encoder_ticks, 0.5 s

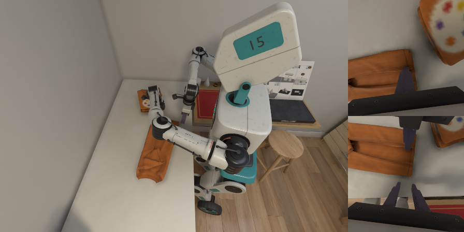R joints 98 35 -100 134 -95 82 95, 316 -103 847, 10 1 -99, 8 -100 0, 39. L joints 91 -7 -101 59 104 -83 -111, 464 -77 810, -14 -1 -99, 8 -100 0, 0. Torso joints 289. Base. Camera 197 559 1675, 17 -62 -77, -96 -29 1
3166,2446,910,3572,971,2979,3124,39,3080,1971,893,2716,3233,1099,780,0,289,0,0,2048

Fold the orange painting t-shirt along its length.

3166,2446,910,3572,971,2979,3124,39,3084,1964,896,2707,3233,1095,779,26,289,0,0,2048
